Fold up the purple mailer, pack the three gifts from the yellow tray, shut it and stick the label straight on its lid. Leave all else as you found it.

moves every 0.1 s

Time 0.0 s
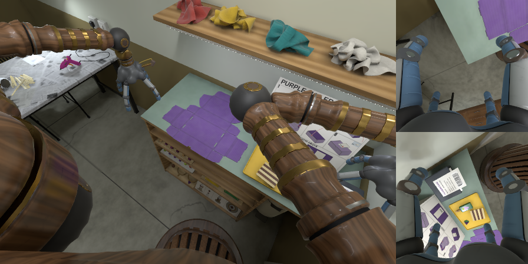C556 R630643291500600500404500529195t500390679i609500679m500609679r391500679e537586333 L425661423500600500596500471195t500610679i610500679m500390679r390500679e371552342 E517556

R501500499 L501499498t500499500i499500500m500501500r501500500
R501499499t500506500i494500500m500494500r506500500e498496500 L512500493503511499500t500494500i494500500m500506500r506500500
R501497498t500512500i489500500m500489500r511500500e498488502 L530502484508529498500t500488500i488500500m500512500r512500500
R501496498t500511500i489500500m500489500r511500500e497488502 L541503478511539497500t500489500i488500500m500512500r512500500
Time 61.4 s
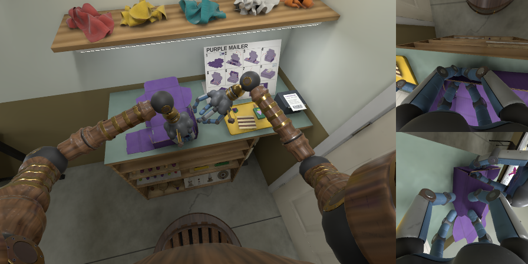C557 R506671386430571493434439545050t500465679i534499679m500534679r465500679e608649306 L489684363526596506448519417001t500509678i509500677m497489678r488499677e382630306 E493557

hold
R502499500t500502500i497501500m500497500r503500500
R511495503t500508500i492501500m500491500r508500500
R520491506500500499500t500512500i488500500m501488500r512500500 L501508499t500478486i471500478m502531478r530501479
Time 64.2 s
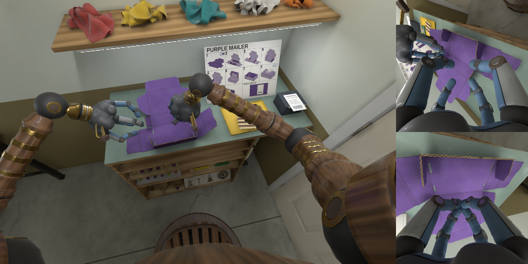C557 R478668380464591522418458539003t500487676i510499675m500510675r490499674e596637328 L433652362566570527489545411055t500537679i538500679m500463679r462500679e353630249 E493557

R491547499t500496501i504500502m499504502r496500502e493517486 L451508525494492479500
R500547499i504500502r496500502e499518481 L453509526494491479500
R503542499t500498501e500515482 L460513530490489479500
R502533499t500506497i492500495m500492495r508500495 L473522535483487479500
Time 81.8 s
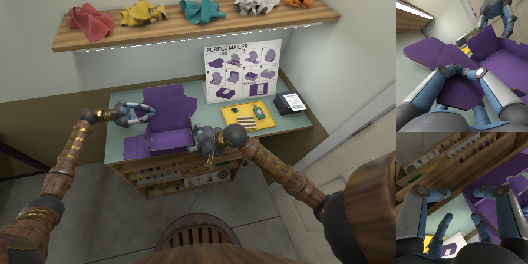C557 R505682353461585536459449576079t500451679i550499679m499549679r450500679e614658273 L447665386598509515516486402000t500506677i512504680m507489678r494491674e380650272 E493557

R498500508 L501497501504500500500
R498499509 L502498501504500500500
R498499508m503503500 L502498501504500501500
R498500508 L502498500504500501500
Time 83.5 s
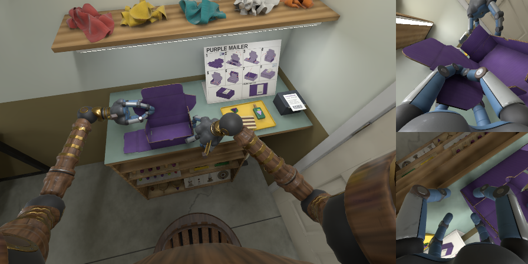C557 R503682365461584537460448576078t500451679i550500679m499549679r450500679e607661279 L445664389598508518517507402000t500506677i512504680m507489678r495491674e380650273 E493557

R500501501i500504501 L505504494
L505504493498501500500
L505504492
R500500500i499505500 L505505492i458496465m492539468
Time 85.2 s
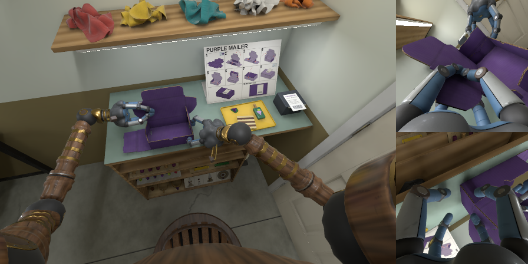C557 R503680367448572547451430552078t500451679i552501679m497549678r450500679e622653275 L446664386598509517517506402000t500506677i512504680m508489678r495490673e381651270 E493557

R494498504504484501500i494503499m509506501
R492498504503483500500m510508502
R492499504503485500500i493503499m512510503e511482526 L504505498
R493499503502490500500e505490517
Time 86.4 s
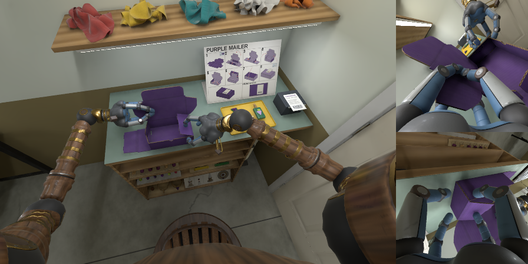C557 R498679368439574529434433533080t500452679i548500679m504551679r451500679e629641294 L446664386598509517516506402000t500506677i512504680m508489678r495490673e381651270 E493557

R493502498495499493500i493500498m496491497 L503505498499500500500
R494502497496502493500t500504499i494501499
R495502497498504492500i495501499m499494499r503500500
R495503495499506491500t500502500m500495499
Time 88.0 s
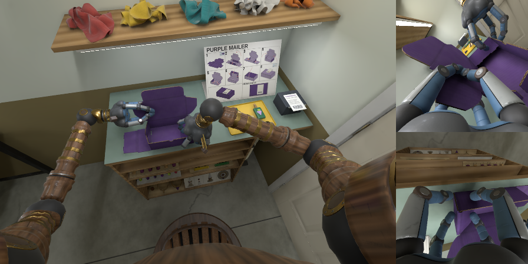C557 R494683363471594519420465550066t500458677i540500677m499544677r460500677e610639317 L446664386598509517517506402000t500506677i512504680m508489678r495490673e381652269 E493557

R501500500
hold
hold
hold
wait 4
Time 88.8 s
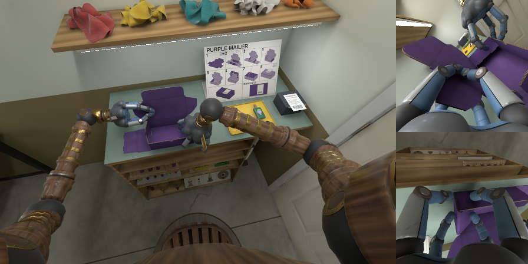C557 R494683363471594519420466550065t500458677i540500677m500543677r460500677e610639317 L446664386598509517517506402000t500506677i512504680m508489678r495490673e381652269 E493557

hold
hold
hold
hold
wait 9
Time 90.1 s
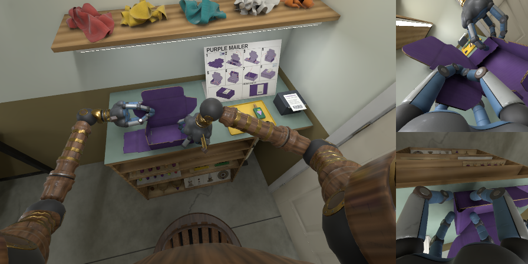C557 R494683363471594519420466550065t500458677i540500677m500543677r460500677e610639317 L446664386598509517517506402000t500506677i512504680m508489678r495490673e381652269 E493557

hold
hold
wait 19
R498502500495501493500
R495504502491503486500
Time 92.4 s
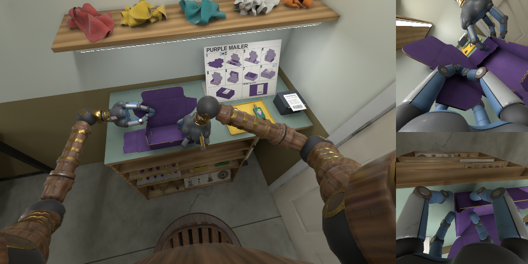C557 R493683364478596514419474552064t500458677i540500677m500542677r460500677e607638320 L446664386598509517517506402000t500506677i512504680m508489678r495490673e381652270 E493557

R493507503489502484500
R496509502489501485500t500503500i497500500m500496500r503500500
R498508501489501488500i495501499m500495499r505500499e471486526
R499507501490500491500t500504499i494501498m500494498r506500498e479482524 L504505498
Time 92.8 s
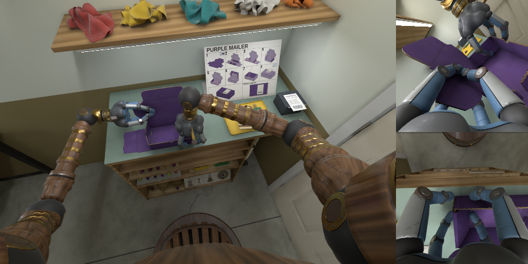C557 R492687364498600498417499556059t500461677i539499677m501539677r461499677e594633334 L446664385598508517517506402000t500506677i512504680m508489678r495490673e381652269 E493557

R501505500493500494500t500505499i492501498m500493498r508501498e488483519
R502503499495500498500t500505499i492501498m499493498r508501498e496487511
R503502498496500500500t500504499i492501498m500492498r508502498
R504501498497500500500t500503499i492501497m500492497r509502497
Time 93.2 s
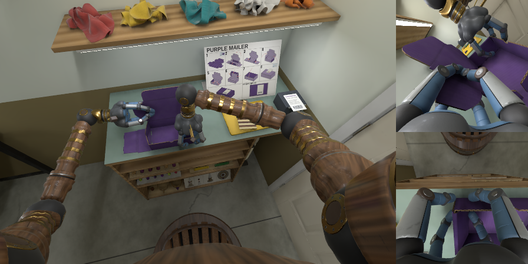C557 R493688363502600491417507556050t500466676i534499676m500536676r465498676e591627339 L446664385598508517517506402000t500506677i512504680m508489678r496490673e381652269 E493557

R504500498t500503499i491501497m500491497r509502497
R503500498t500505498i489501496m500488496r511501496
R504500497t500506499i489501496m499487496r512501496
R504500497t500505499i489501496m499486495r512501496
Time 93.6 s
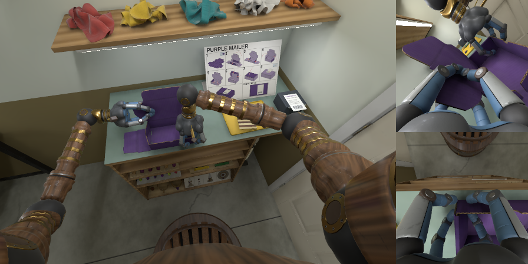C557 R494689362502599490417507556041t500472674i528499674m501533676r471498674e592628338 L447664385598508517517506402000t500506677i512504680m508489678r496490673e381652269 E493557

R504500498t500505499i489501496m499485495r512502496
Rt500505498i488501495m500484493r513502495
R503499499t500505498i488501495m499484493r513502495
R504499499t500505498i487502494m499482492r514502494
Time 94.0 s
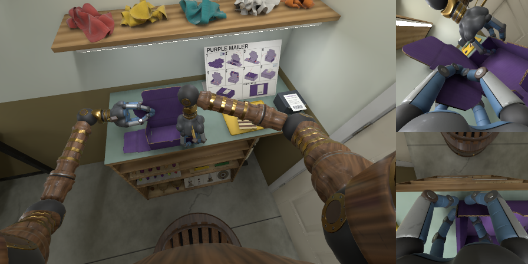C557 R495689362501599490417507556035t500476673i524498674m501531676r475498674e593628337 L447664385598508517516506402000t500506677i512504680m508489678r496490673e381652269 E493557

R505500499t500505498m498481491r514502493
Rt500505498i488503494m498480490r514502493
R504500499i487503494m498479490r514502493
R503500499t500505497i487503493m498479489r514502492
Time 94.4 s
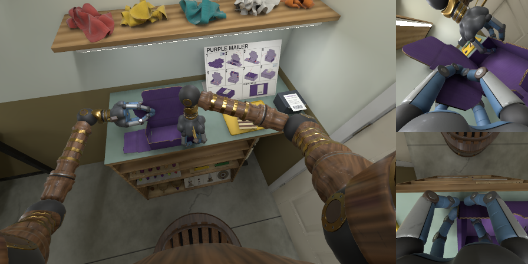C557 R496689362501599490417507555028t500479672i521498673m502527675r479498673e594628337 L447664385598508517517506402000t500506677i512504680m508489678r496490673e381652269 E493557

R502502499
R502503500t500503498i491502495m498486492r510502494
R501501500t500501500i497501499m500497498r503501499
R501499500t500499501i501500501m500503501r499500501
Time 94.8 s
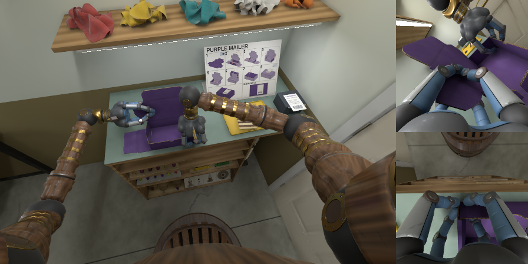C557 R496690362502599490417507556026t500480672i520498672m501525674r479497672e593629337 L447664385598508517517506402000t500506677i512504680m508489678r496490673e381652269 E493557

R501498500t500498501i502500501m500504501r498500501
Rt500497500i503500500m500504501r497500500
Rt500497500i503501500m500504501r497501500
Rt500496500i504501499m499505500r496501500
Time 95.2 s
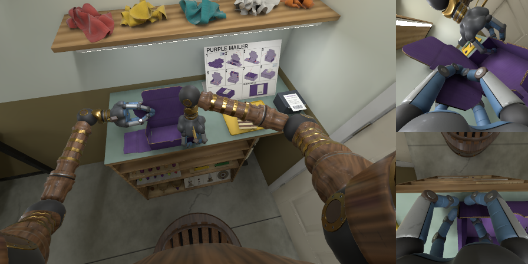C557 R496690362502599490417507556034t500476673i524498673m503530675r476498673e594629337 L447664385598508517517506402000t500506677i512504680m508489678r496490673e381652269 E493557

R500497500i503500500
R499494500i502500500m498504500
R499489501502500500500e499493506
R498484501504500501500e504483512
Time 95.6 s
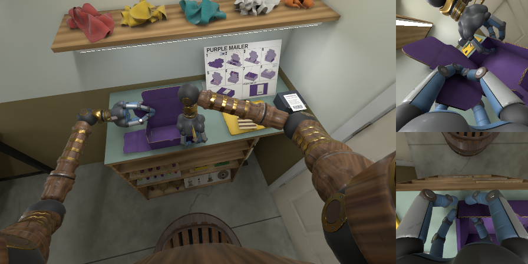C557 R495686362502600492417506556043t500474673i526498673m504536676r473498674e593627338 L447664386598508517517506402000t500506677i512504680m508489678r496490673e381652269 E493557

R498478500507500501500e507476515
R500471500508500502500m496496499e509479511
R501464501506500508500m495495499r503502499e516488501
R503463505502501514500m493494498r505504498
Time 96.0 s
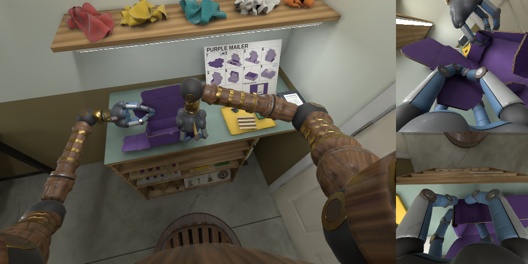C557 R495674363494600500417495555045t500473673i527496673m506538678r467493676e599619341 L446664385598508518517506402000t500506677i512504680m508489678r495491673e382652268 E493557

R508476518498501519500m492493497r508506497
R513492530495500523500i499503500m491490496r511506496
R514507532495500522500t500501500i498505500m491488495r513507495e524531462
R512517527496501518500m489485494r516508495e512531466
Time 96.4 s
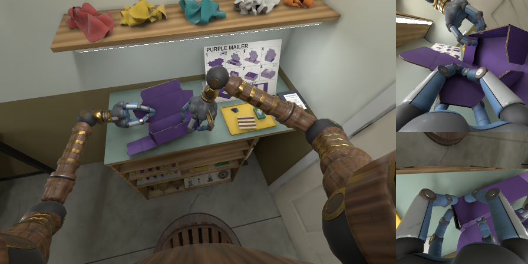C557 R498672373466594492420476556049t500472673i529493674m514541678r465492676e610626329 L446665386598509520519506402000t500507678i512505680m507487678r495491673e381652268 E493557

R506515516498502511500i496507499m485483493r517509494 Lm493540468
R502509507t500502499i495508498m481482492r519509493
R499507501i494508498m486486493r518510492 Li458494466
R499507501t500503499i492509497m485486493r518511491
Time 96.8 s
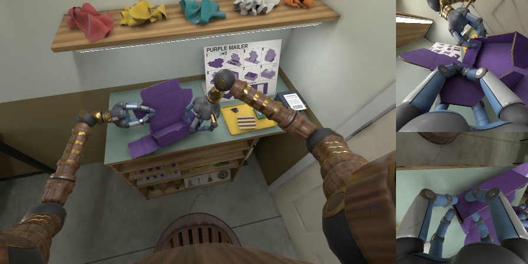C557 R500676376460591491422472556042t500472674i531493675m507535675r468494676e612632324 L446664386597509521520506402000t500507678i512505680m507487678r496491673e382653267 E493557

R499505502i491510497r519511491
Ri490511496m484486494r520512490
Ri490511495m483486493r521512489
Rt500503498i489512494m482485493r522512488 Lr528509477
R499502502i488513493m481485493r523513487
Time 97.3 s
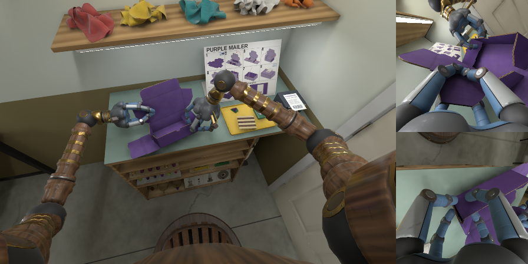C557 R500677376460591492423471556041t500473673i530493675m507535675r468495676e612632324 L446664386597509521520506402000t500507678i512505680m507487678r496491673e382653267 E493557

R499505502r524513487
R498508502i487514493m480484493r525513486
Ri487515493m479484492r526513485
Ri486516492m479484492r527513484 Li458493466m494541467
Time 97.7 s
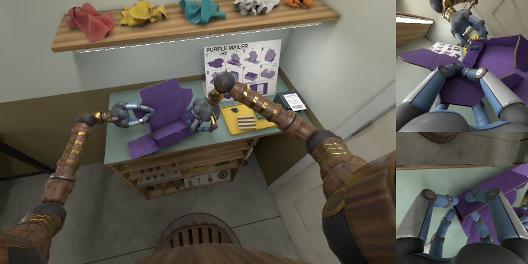C557 R500679376460591492423471556040t500475672i529494674m507534675r468496676e612633323 L446664386597509521521506402000t500507678i512505680m507487678r496491673e382653267 E493557

Rm478483492r528514483
Ri485517492m477483492
R498503501t500497501i488518493m476485492r525515484
R496504496503502498500t500491504i493519496m475488494r522516486
R494504491506502497500t500487506i497520498m474490495r520517488
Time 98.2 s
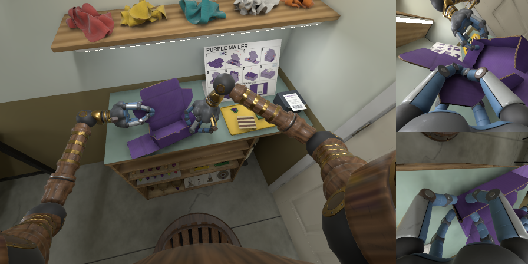C557 R499679375461592495422470555047t500469675i528497674m504536676r465498677e612634322 L446664386597509521520506402000t500507678i512505680m508487678r496491673e381653267 E493557

R492504488507502496500i500521500m473491496r519517490
R491504487507502496500i504519501m474491496r520517490
R491503487507502496500t500498501i506516502m476491496r521516490
R492503487507502497500i507513502m478492496r522516489
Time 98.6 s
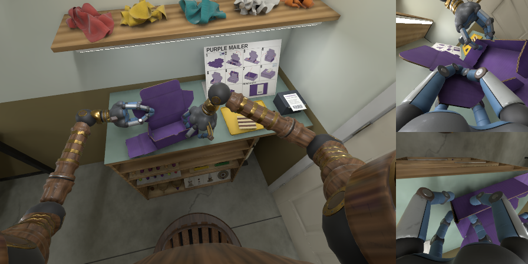C557 R497680369466594506421468553056t500461678i533510676m495538678r459499679e612635320 L446664386598510520519506402000t500506677i512504680m508488678r496491672e381652268 E493557

R492504487507502497500t500499500i507511502m481492496
R491505487507502496500t500499500i506507502m481493496
R491505486507501496500i504502501m482494496r525517487
R491504487506500497500i503498501r526518487e495501503
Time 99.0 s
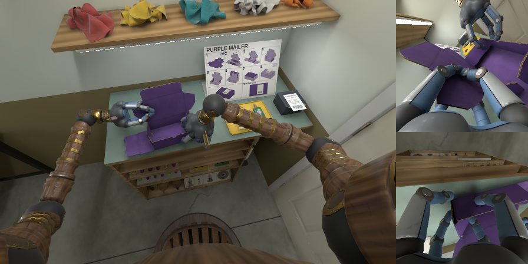C557 R495682364470594516421466551058t500461679i540517678m491538677r458498680e612637318 L446664386598509519518506402000t500506677i512504680m509488678r497491672e381652268 E493557

R493503491504500498500i501489501m485495497
Ri500488501m488495498r527520487
Ri499489500m489495498r527520486
Ri499492500m491496499r528520486
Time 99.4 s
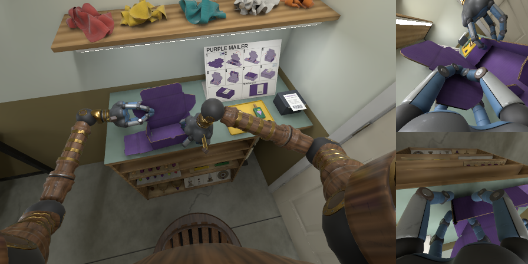C557 R495682363471594519421465550059t500460679i540504679m490539678r458498680e612637318 L446664386598509518517506402000t500506677i512504680m509488678r497491672e381652269 E493557

Rm492496499r528521485
Rm493497499
R497501499t500498500i502499500m494499499r526521485
R498501500500497499500m495498499r525522486
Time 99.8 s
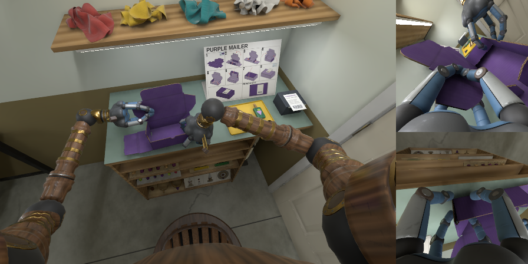C557 R495683363471594519421465550063t500459679i540500679m492542678r461498678e612637318 L446664386598509518517506402000t500506677i512504680m509488678r497491672e381652269 E493557

R500501502500496499500m495498499r523522486
R501501503499495499500m496496499r522522487 Lt499475481i458495465
R502502503499495499500m497495499r519521488
R502502503500495499500m498494499r517521490
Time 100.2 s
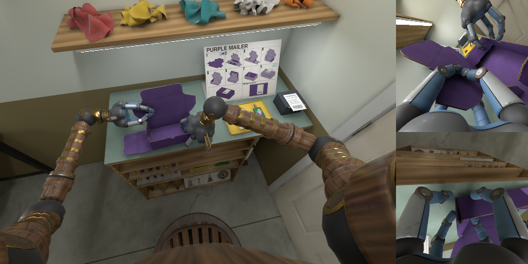C557 R497683365470594517418466546068t500459679i542500679m496546679r466501675e614636319 L446664386598509518517506402000t500506677i512504680m509488678r497491672e381652269 E493557

R502502503500495500500m498493499r515520491
Rm498492499r512519493
Rm498491498r509518494
R497501500r506517496
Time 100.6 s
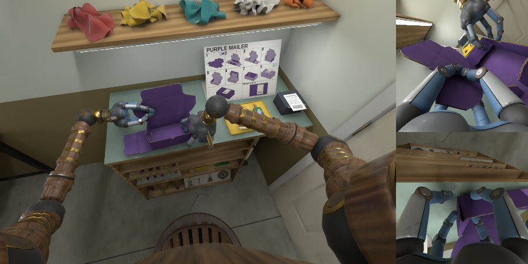C557 R498683366470594517417465543068t500459679i542500679m500546680r469504674e615635319 L446664386598509518517506402000t500506677i512504680m509488678r497491672e381652269 E493557

Rm497490497r504516497
Rm496490497r502515498
Rm496489497r500515499
Rr499514500
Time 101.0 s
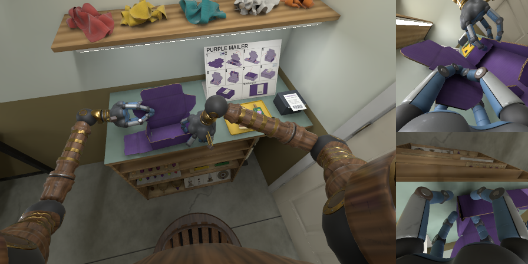C557 R497683366470594517417466543067t500459679i542500679m500545680r467505675e615635319 L446664386598509518517506402000t500506677i512504680m509488678r497491672e381652269 E493557

R498501499499499499500t500502500i498500500m498494498r496505502 Lt499476482m492541467
R495501499496500494500t500503499i494500498m499491497r501497501
R493501499493502489500t500508497i487500495m500485495r508495498
R493504500491502486500t500512495i482500492m501483493r515494494 Lt500475481m491541467
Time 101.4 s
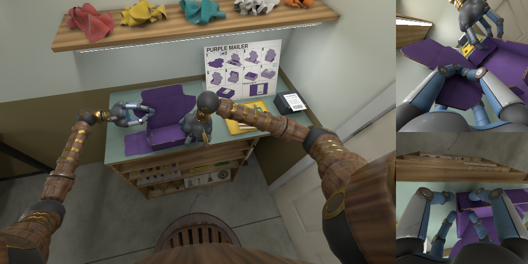C557 R496684365481598510414478547051t500464677i535499677m500535676r466501677e609633325 L446664386598509518517506402000t500506677i512504680m509488678r497490672e381652269 E493557

R495508501490501485500t500508497i487501495m501489496r512497495
R497509501490500485500t500494503i507502503m500509504r491500503
R498508502491500487500t500489505i511503505m500515507r487502505
R498505501494500492500i512504505m499516506r485503505
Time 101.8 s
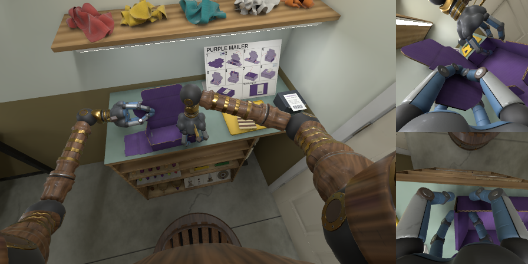C557 R495687366501600496413502549059t500461679i540499679m501540679r461500679e595627337 L446664385598509518517506402000t500506677i512504680m509488678r497490672e381652269 E493557

Rt500497501i507503503m499509503r494501502
Rt500501500i502501501r501500500 Lr526509478
Ri497499499
Rm499499500
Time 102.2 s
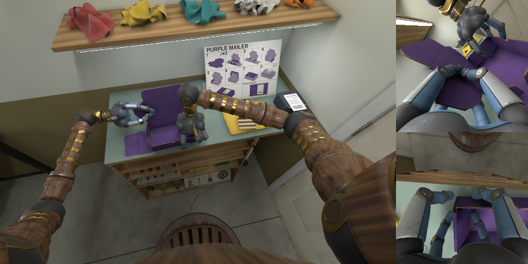C557 R495687365502600495413504548066t500460679i542500680m500546681r459500679e593627338 L446664385598509518517506402000t500506677i512504680m509488678r497490672e381652269 E493557

Rm499497499
Ri498500499m499496499
Rm499495499
R502500500i498500499m499495498 Lm490541467
Ri498500499m499494498
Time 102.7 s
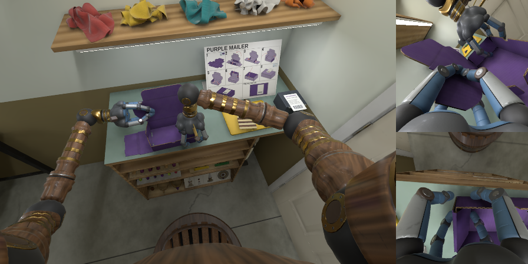C557 R495687365502600495413504548063t500461679i541500679m500544680r460500679e593627338 L446664385598509518517506402000t500506677i512504680m509488678r497490672e381652269 E493557

R503499500m499494498
R502499500i497501499m499494498
Rm499495498 Lr526510478
hold
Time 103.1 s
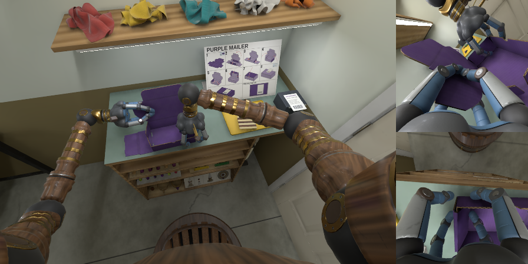C557 R495687365502600495413504548059t500461679i541500679m500539678r460500679e593627338 L446664385598509518517506402000t500506677i512504680m509488678r497490672e381652269 E493557

R501500499500501500500m499497499 L504504497
R500501498499502500500 L505504495
R499501498498502500500 L505504494
L505504494t500475481
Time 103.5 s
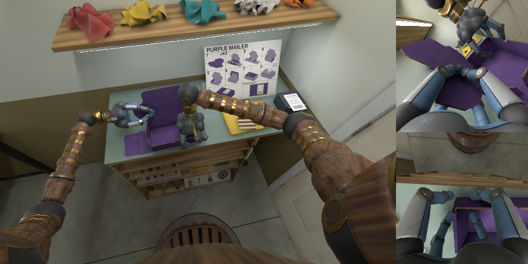C557 R495688365502600493414505550057t500461679i539499678m499538678r460500679e593627338 L447664384598509518517506402000t500506677i512504680m509488678r497490672e382652268 E493557

Ri498501500m500499501 L505505494
Rm500500501 L505505494
Ri499502500m500501501 L505505495i458496465m491540468
hold
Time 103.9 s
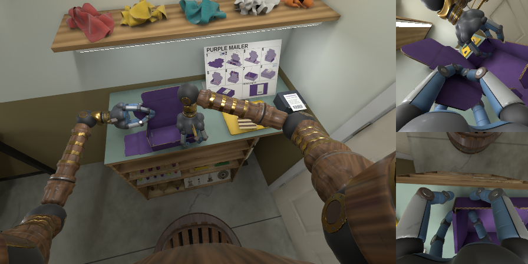C557 R495688365502600493414505550058t500460679i539499679m499538679r460500679e592627338 L447664383598509518517507402000t500506677i512504680m509488678r497490672e382653266 E493557

hold
R501500500499500500500t500504500i499501500m501500500r504500500
R501500499t500506500i500501500r506500500
R502501498498501499500t500506500r506500500
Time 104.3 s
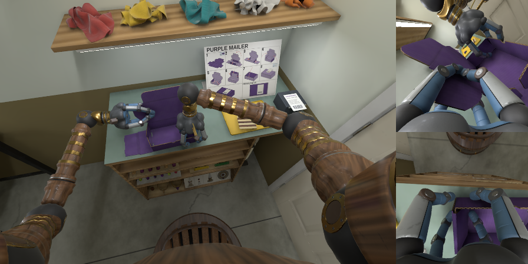C557 R495688365502600492414506550053t500465679i539500679m500538679r463500680e592627338 L447664383598509518517506402000t500506677i512504680m510488678r497490672e382653266 E493557

R503501498498501499500t500506500r501500500
R503501498t500506500r500500499
R504500498t500506500
R504500497t500501500r502500500
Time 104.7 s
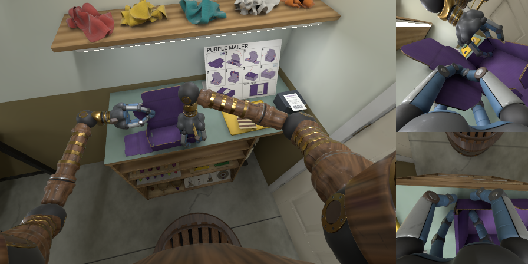C557 R496688364502600491414507550047t500472679i539500679m501539679r464500679e593628338 L447664383598509518517506402000t500506677i512504680m510488678r498490672e382653266 E493557

R504501497t500510494i484500493m499483493r517500493
R503501498t500519489i471500486m499470486r530500485
R503501499t500514492i477500490m499476489r523500489
R503500500t500512494m500484493e501496502
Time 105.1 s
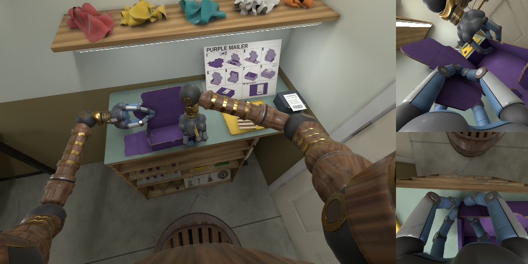C557 R497689363503599490414507550017t500481674i521499672m501518670r480498672e594628337 L447664383598509518517507402000t500506677i512504680m510488678r498490672e382653266 E493557

R502499500t500510495i491501496m499496499r512503494
R502498500t500511495i490501496m499497500r513502494
Rt500511494i490501496m499495499r513502494
R501499500t500512494i489501495m498492497r514502493
